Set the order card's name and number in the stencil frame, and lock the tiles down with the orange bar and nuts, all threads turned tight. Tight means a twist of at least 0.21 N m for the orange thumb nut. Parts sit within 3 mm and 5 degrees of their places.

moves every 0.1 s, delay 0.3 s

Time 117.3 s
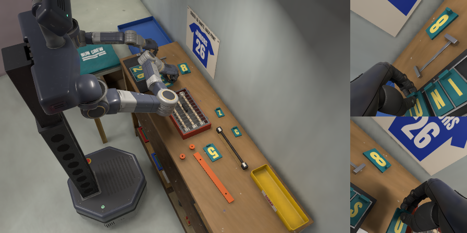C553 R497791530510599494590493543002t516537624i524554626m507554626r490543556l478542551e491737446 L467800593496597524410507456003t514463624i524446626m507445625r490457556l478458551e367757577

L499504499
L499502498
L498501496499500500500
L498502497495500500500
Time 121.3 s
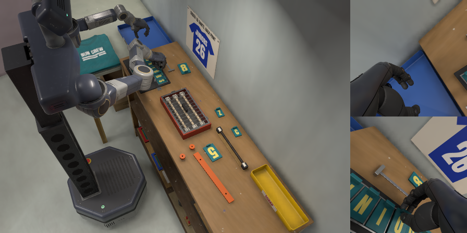C553 R480802567512599493589492545002t516537624i524554625m506554626r490543556l478542551e464737482 L450791630494599513412501452040t515481625i524426626m507426626r490460566l479461559e357744582

R502503497505500508500t500506498i499497499m500498499
R501500497t500499500i500501500m500501500
R501499498501500501500t500498500i500502500m500501500
Rt500497500i500503500m500503500
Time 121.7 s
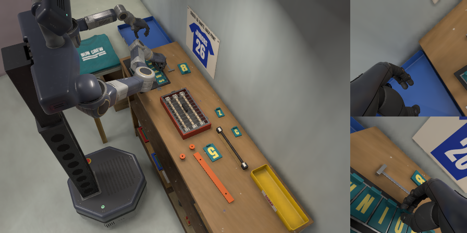C553 R479803567505600497590497544002t515537624i524554625m507554626r490543556l478542551e467738479 L450791630494599513412501452040t515481625i524426626m507426626r490460566l479461559e357744582

Rt500496500i500504500m500504500
Rt500495500i500506500m500507500r500499502l500499502
Rr500498506l500499503
Rt500498500r500499504l501497504
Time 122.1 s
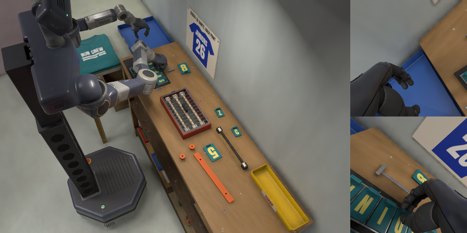C553 R479804567501600499590499544007t515534624i524556626m507556626r490543556l478542551e468739478 L449791630494599513412501452040t515481625i524426626m507426626r490460566l479461559e357744582

R499498499r500497504l501499505
R499494499m499500499r500498504e501494502
R499488498t500501500l500500503 L500499498
R503481494500498500500 L503499491500502500500
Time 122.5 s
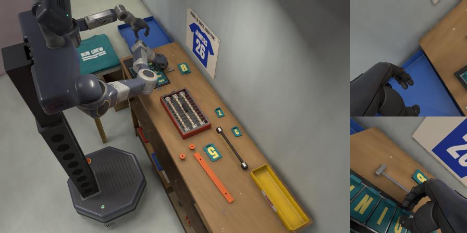C553 R480804567501600499590499544017t515530624i524562626m507563626r490541560l478540554e468739478 L450791630494599513412501452040t515481625i524426626m507426626r490460566l479461559e357744582

R507476489500494500500r500500502l500500502 L507499482500504500500
R514476479500489500500 L511499472500506500500e502501500
R520481470500484500500r500501501 L515499464500508500500e503502500
R524485466500482500500r500501501 L517498461500509500500e505503500
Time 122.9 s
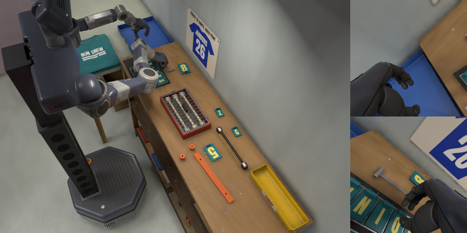C553 R480799566501600499589499545017t515530624i524562626m506563625r490539564l479539558e471737477 L450791629494599513412501453040t515481625i524426626m507426626r490460566l479461559e357745582

R523487466500482500500 L516499462500509500500e506504500
R520489470500483500500 L512499469500508500500e506503501
R517490475500486501500 L508500477500506500500e505502501
R510493484500492501500 L504499487
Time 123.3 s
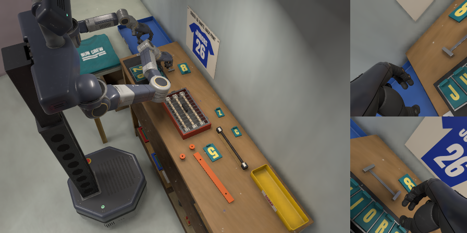C553 R488790555502600500577499563016t515531624i524562626m506563625r490540566l478539560e485736461 L456791615495599513407501463040t515481625i524426626m507426626r490460566l479461559e358746582

R503497494500497500500
L500499499
hold
hold
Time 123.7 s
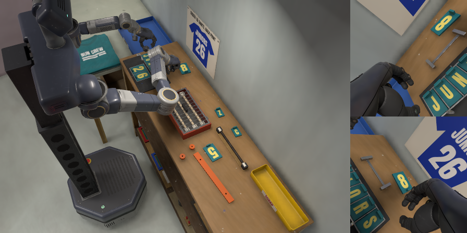C553 R496786545501600500563499578016t515531624i524562626m506563625r490540566l478539560e492736446 L461791605496599514404501471040t515481625i524426626m507426626r490460566l479461559e360747582

R500499498
hold
L500499498
hold
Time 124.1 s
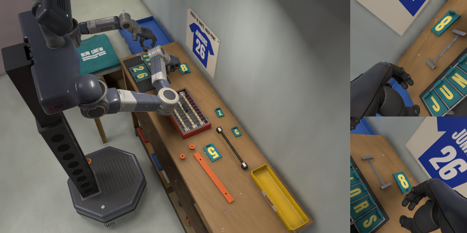C553 R495787545502600500562499578016t515531624i524562626m506563625r490540566l478539560e492736446 L461791605496599514404501471040t515481625i524426626m507426626r490460566l479461559e360747582

hold
hold
Rt500497501i500505501m500498499
Rt499486502i498517503m499488489
Rt500471501i497531501m499480471
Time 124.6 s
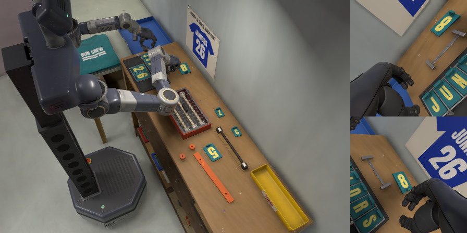C553 R496787545502600500563499578016t515531624i524562626m506563625r490540566l478539560e492736446 L461791604496599514404501471040t515481625i524426626m507426626r490460566l479461559e360747582

Rt500464498i494535497m500486461
Rt501471497i495526496m501496466
Ri494513497m501500480
Rm501499491
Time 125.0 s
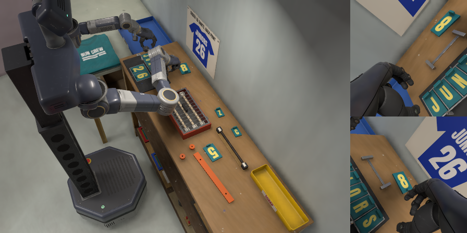C553 R496787545502600500563499578040t515511626i522587628m505545603r490540566l478539560e492736446 L461791604496599514404501471040t515481625i524426626m507426626r490460566l479461559e360747582

Rm500499496
hold
hold
B500502492
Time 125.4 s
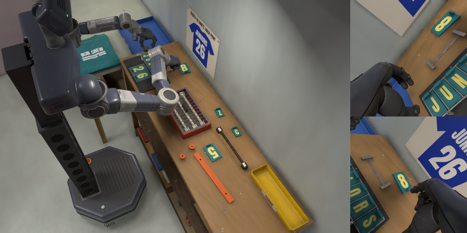C553 R496787545502600500563499578071t515488623i515605624m506543576r490540566l478539560e492736446 L461791604496599514404501471040t515481625i524426626m507426626r490460566l479461559e360747582

B499507477
B498512460
B498516447
B498518438
B498519435
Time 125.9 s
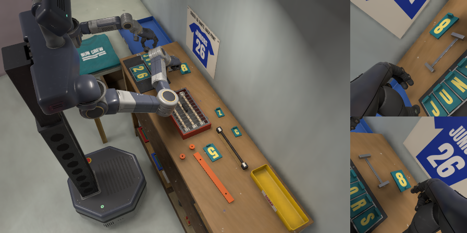C553 R497787542502600500565499576071t515488623i515605624m506544574r490540566l478539560e491736443 L465791603497599514403501474040t515481625i524426626m507426626r490460566l479461559e363747583

B498518438
B499516445
B499512457
B499507473
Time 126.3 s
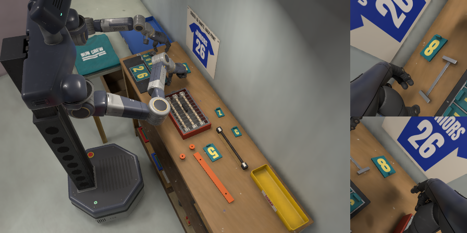C553 R506786527502600499577499563071t515488623i515605624m506544574r490540566l478539560e481735431 L484791593499599514400501492040t515481625i524426626m507426626r490460566l479461559e381747592

B499503490
hold
hold
hold
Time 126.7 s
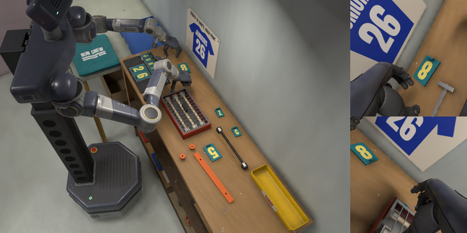C553 R511787515501600499585499552071t515488623i515605624m506544574r490540566l478539560e473736423 L498791583501599514400500505040t515481625i524426626m507426626r490460566l479461559e396747596

hold
hold
hold
hold
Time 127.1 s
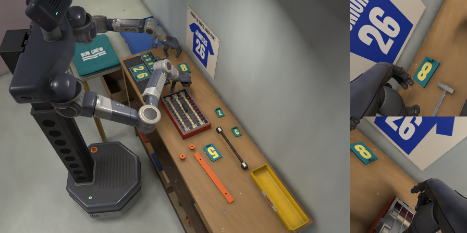C553 R510787515502600499585499552071t515488623i515605624m506544574r490540566l478539560e473736423 L498791583501599514400501505040t515481625i524426626m507426626r490460566l479461559e396747596

hold
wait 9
R502500487t500506501i500494501 L498499485
R507502473t500515501i500484500 L497499469499500500500
R511504458t500515499i500484497e494504465 L496499452
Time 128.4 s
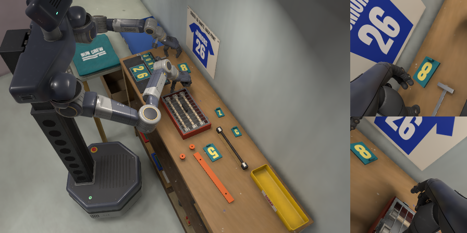C553 R511787515502600499585499552071t515488623i515605624m506544574r490540566l478539560e473736423 L498791583501599514400501505040t515481625i524426626m507426626r490460566l479461559e396747596

R514504448t499512495i500486490e491503457 L496499441499500500500
R516504443t500511488i501487484e487503455 L495499435499500500500
R516505442t500511484i501489487e484503457 L495499435498500500500
R516505442500500501500t501510487i501495493e482502460 L495499436
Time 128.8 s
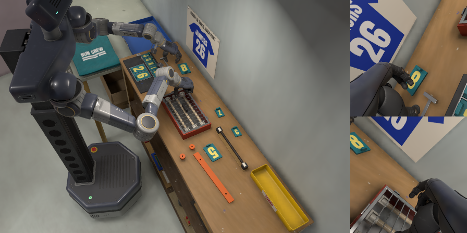C553 R514788502502600499585499552047t516503624i515588622m506544574r490540566l478539560e472737414 L497791568501599513400501505040t515481625i524426626m507426626r490460566l479461559e398750594

R515505442t500505493i500498498e480501462 L495500436498500501500
R516505442t500503498i500498500e480499466 L495499436
R516505443i500499500e480499470 L495499435498500500500
R516504442t500504499i500497499m500500498r500500499l500500499e480498473 L496500435
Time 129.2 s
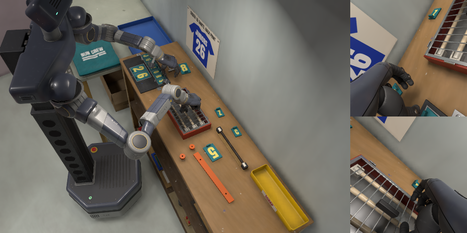C553 R522790477501600500585499552027t516517607i516576608m506544574r490540566l478539560e465738394 L495791539501599511400501505040t515481625i524426626m507426626r490460566l479461559e409756588

R516504443t500501500i500499500m501500500r499500500e481498477 L497500436498500500500
R516505443t500503499i500496499m500500499r500500499e483499482 L501500437
R516505443t500499500i500499500m500500501r500500501l501500500e485500485 L506500437498500500500
R516505443500500500500t501500500i500501500e488501489 L511499437e539492453
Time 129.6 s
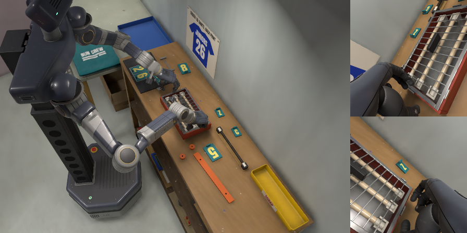C553 R529792451501600500585499552023t516520606i517573607m506544573r490540566l478539559e455738380 L494791511501600508400500505040t515481625i524426626m507426626r490460566l479461559e426760576

R516504443e491502493 L513499437498501500500e535489451
R516504443500500500500e495502497 L514499437498501499500e530487450
R515506444e499503500 L514499437497500499500e525486448
R514509448e503504504 L514499438e520484446
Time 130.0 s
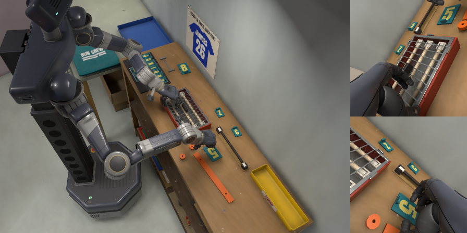C553 R537795426500600500585500552023t516520606i517573607m506544574r490540566l479539559e448738373 L497791483500600506400500505040t515481625i524426626m507426626r490460566l479461559e444759557

R513514454e507505509 L514499439498501500500e514482445
R508519471e508506511 L514499440498501499500e509480444
R503520488 L513499443497500499500e503480445
R500512497 L510498455e499483455
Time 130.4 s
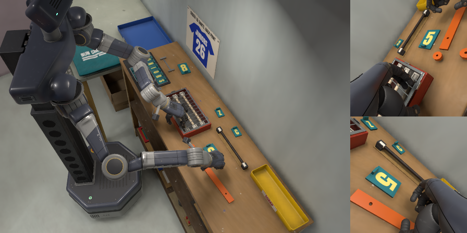C553 R544799401500600501586500552023t517521606i517573607m506544574r490540566l479539559e446739372 L504791455500600503400500505040t515481625i524426626m507426626r490460566l479461559e455752534

L507498470
L503499485
L500499496499501499500
L500499502
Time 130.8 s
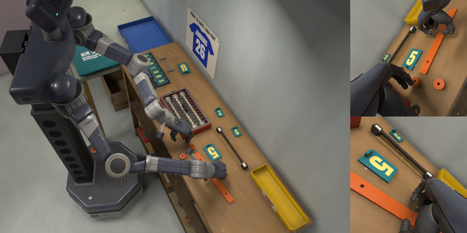C553 R546806395500600500585500552023t517521606i517573607m506544574r490540566l479539559e448742375 L509791432500600501400500505040t515481625i524426626m507426626r490460566l479461559e457744510

hold
hold
R498499501
hold
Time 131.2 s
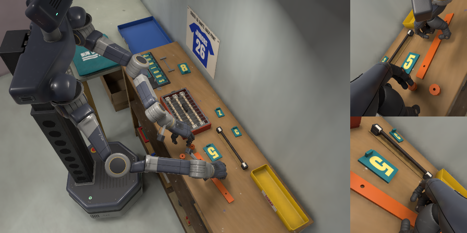C553 R546806395500600500585500552023t517521606i517573607m506544574r490540566l479539559e448742375 L510791430500600500400500505040t515481625i524426626m507426626r490460566l479461559e456742506

L498500502
R499499501
L499499502
hold
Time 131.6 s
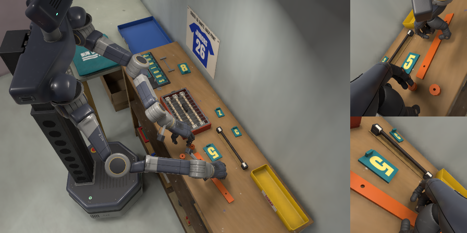C553 R545806395500600500585500552023t517521606i517573607m506544574r490540566l479539559e448742375 L510791430500600500400500505040t515481625i524426626m507426626r490460566l479461559e456742507

hold
R498503501
R498507502500500501500
R499509502
R499509502
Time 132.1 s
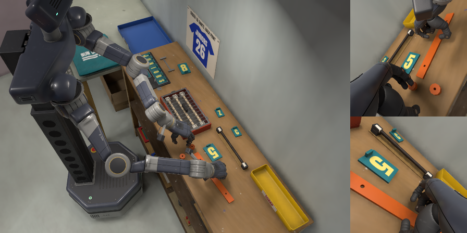C553 R546806395500600500585500552023t517521606i517573607m506544574r490540566l479539559e448742375 L510791430500600500400500505040t515481625i524426626m507426626r490460566l479461559e456742507

R498509501
R498508501
hold
R499500501
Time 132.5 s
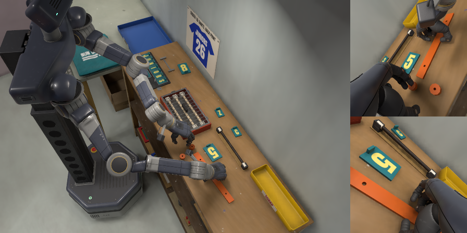C553 R545810396499600500585501552023t517521606i517573607m506544574r490540566l479539559e449743377 L510791430500600500400500505040t515481625i524426626m507426626r490460566l479461559e456742507

Ri500500501
hold
hold
hold
Rt500505500i500495500
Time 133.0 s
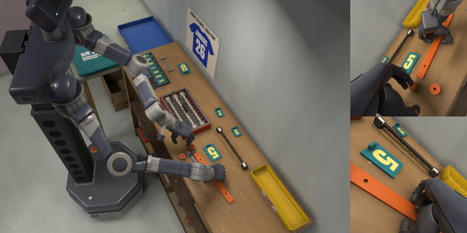C553 R545812396499600500585500552023t517521606i517573607m506544574r490540566l479539559e449745378 L510791430500600500400500505040t515481625i524426626m507426626r490460566l479461559e456742507

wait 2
Rt500502500i500495500
hold
Rt500502500i500496500
Rt500499500i500499500r500500499
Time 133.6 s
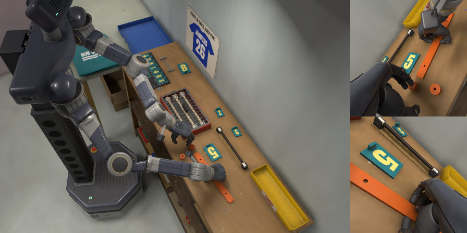C553 R545812396499600500585500552016t517525606i517568607m506544574r490540566l479539559e449745378 L510791430500600500400500505040t515481625i524426626m507426626r490460566l479461559e456742507

Rt500503499i500497499m500500498r500500497l500500498
R498500501t501506498i501494497m500500497
Rm500500497r500500497l500500497
Rt501507498i501492497m500500497r500500497
Rm500500497r500500497l501501498
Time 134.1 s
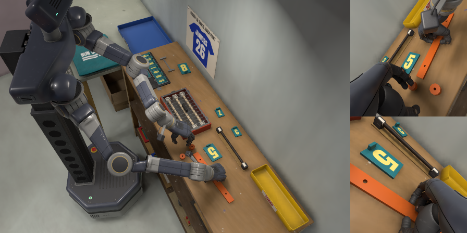C553 R545812396499600500585500552014t517525606i517566607m506544574r490540565l479540559e449745378 L510791430500600500400500505040t515481625i524426626m507426626r490460566l479461559e456742507

R499500501m500500497r500500497l501501498
Rm500500497r500500497l500501498
hold
Rm500500497r500501497l500500498
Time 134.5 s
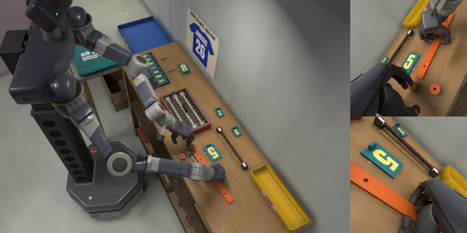C553 R545812396499600500585500552013t517527606i517566607m506544570r490540562l479540556e449745378 L510791430500600500400500505040t515481625i524426626m507426626r490460566l479461559e456742507

hold
Rm500500497l500501498
hold
R498494501m500501498r499501499l500501499
